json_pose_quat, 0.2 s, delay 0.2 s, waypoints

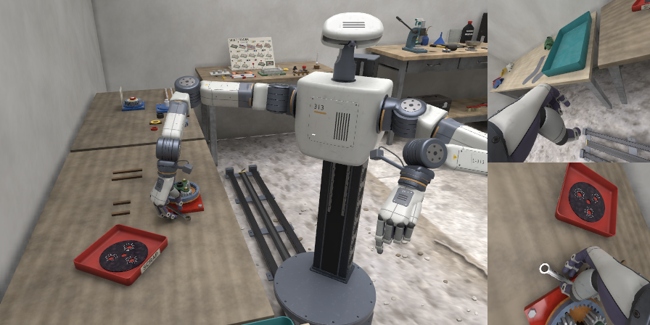R 496 -390 25, -43 10 -90, 87 -20 -44, 17, tips 15 31 124, 24 63 126, 6 63 125, -10 41 65, -21 39 59. L 500 270 163, 0 0 -100, -99 17 0, 32, tips 15 -14 124, 15 -79 126, 6 -43 74, -9 -40 66, -21 -39 60. Base. Camera 1263 345 705, -77 -47 -44, -52 86 -1
{"right": {"position": [0.496, -0.390, 0.025], "rotation": [0.177, -0.763, -0.605, 0.142], "gripper": 0.017, "thumb": [0.015, 0.031, 0.124], "index": [0.024, 0.063, 0.126], "middle": [0.006, 0.063, 0.125], "ring": [-0.010, 0.041, 0.065], "little": [-0.021, 0.039, 0.059]}, "left": {"position": [0.500, 0.270, 0.163], "rotation": [0.001, 0.643, -0.766, 0.000], "gripper": 0.032, "thumb": [0.015, -0.014, 0.124], "index": [0.015, -0.079, 0.126], "middle": [0.006, -0.043, 0.074], "ring": [-0.009, -0.040, 0.066], "little": [-0.021, -0.039, 0.060]}, "base": [0.000, 0.000, 0.000]}

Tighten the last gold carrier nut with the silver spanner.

{"right": {"position": [0.494, -0.387, 0.024], "rotation": [0.160, -0.764, -0.612, 0.129], "gripper": 0.016, "index": [0.024, 0.062, 0.125], "ring": [-0.010, 0.040, 0.065], "little": [-0.021, 0.039, 0.058]}, "left": {"position": [0.499, 0.270, 0.162], "rotation": [0.003, 0.643, -0.766, 0.001], "thumb": [0.015, -0.014, 0.125], "ring": [-0.010, -0.040, 0.066]}}
